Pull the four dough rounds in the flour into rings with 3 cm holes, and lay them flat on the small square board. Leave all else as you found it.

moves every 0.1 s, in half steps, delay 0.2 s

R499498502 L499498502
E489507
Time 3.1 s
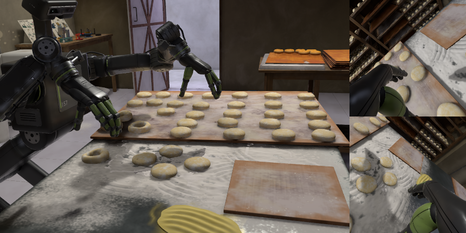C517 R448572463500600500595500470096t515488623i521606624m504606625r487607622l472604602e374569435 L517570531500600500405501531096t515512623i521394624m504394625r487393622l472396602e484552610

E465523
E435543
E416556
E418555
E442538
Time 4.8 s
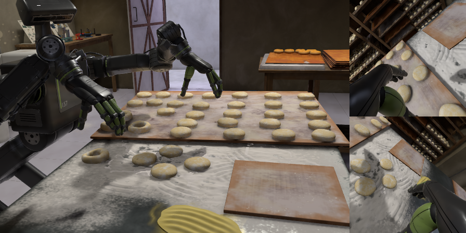C517 R454571460500600500597500476096t515488623i521606624m504606625r487607622l472604602e382569427 L519569532501600499403501526096t515512623i521394624m504394625r487393622l472396602e482552607

B521455546
B517463538
B511476525
B505490511
hold
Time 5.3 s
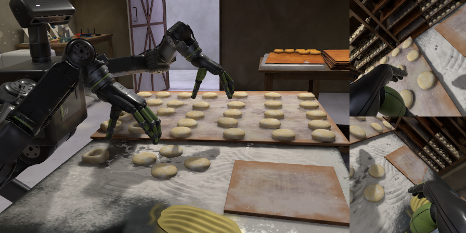C517 R474573447499600501600501490096t515488623i521606624m504606625r487607622l472604602e408569406 L528570528500600500401500511096t515512623i521394624m504394625r487393622l472396602e479552599

hold
hold
hold
hold
hold
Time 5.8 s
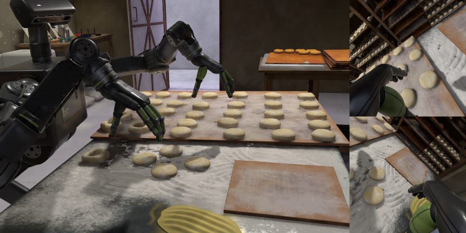C517 R475572448499600500600501491096t515488623i521606624m504606625r487607622l472604602e408569405 L528570529500600500401500511096t515512623i521394624m504394625r487393622l472396602e479552599

hold
hold
L498498501
R498502505503498501500
R497504511505496504500
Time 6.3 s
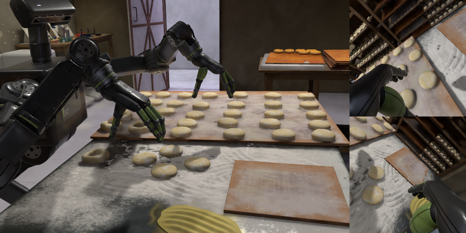C517 R475572448499600501600501491096t515488623i521606624m504606625r487607622l472604602e408569405 L528570529500600500401500511096t515512623i521394624m504394625r487393622l472396602e479552599

R495506516507494508500e499498498
R495508524509492509500e496494497
R492510527512490509500
R492512530516488512500
R490514535518486513500e497502499
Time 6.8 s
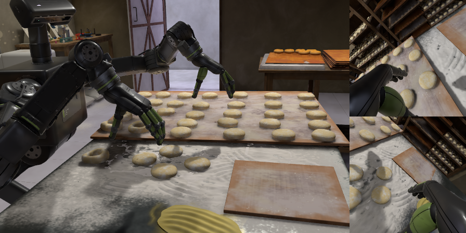C517 R473575454491599509600509499096t515488623i521606624m504606625r487607622l472604602e408568405 L528569529500600500401500511096t515512623i521394624m504394625r487393622l472396602e479552599

R487514542522486515500e497496499
R484512545526486518500e494498497
R483508548530486517500e495500498
R480504550534486520500e495500498
R478500551536486523500e500500500
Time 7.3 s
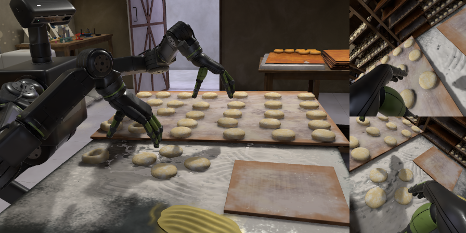C517 R469579466473591531596523517096t515488623i521606624m504606625r487607622l472604602e408568405 L528569529500600500401500511096t515512623i521394624m504394625r487393622l472396602e479552599

R478494551539488524500e500500500
R479486553543492524500e495500498
R483478551547494527500e495500498
R487470546549496530500e500498500
R493462541552500531500e497502499
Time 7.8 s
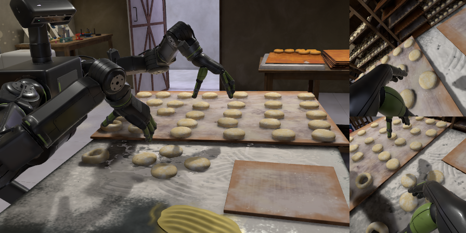C517 R463575480452567557587533535096t515488623i521606624m504606625r487607622l472604602e408568405 L528569529500600500401500511096t515512623i521394624m504394625r487393622l472396602e479552599

R502454536554506532500e495500498
R511448528556510535500e495498498
R525442516557514537500e497500499
R542436509560518538500e500502500
R559426504563526538500e503504501
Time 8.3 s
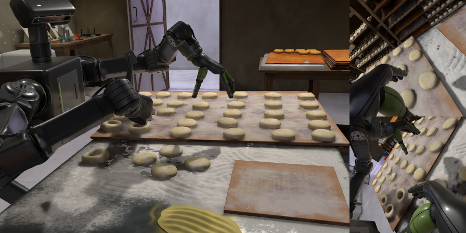C517 R465560489443512581578537549096t515488623i521606624m504606625r487607622l472604602e407568405 L528570529500600500401500511096t515512623i521394624m504394625r487393622l472396602e479552599

R580416499565532539500e511504503
R596412495565538539500e523510508
R603414491561538539500e528510509
R602426486557536541500e532514512
R600440483553534546500e533514514
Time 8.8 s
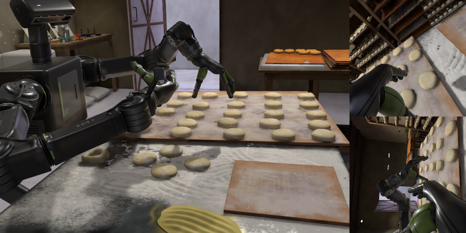C517 R490536488477445580580537548096t515488623i521606624m504606625r487607622l472604602e412570407 L528570529500600500401500511096t515512623i521394624m504394625r487393622l472396602e479552599

R598462479552532551500e534512515
R594482480547530556500
R590508484543526561500
R581528489538522564500
R571548499535518567500e537506521
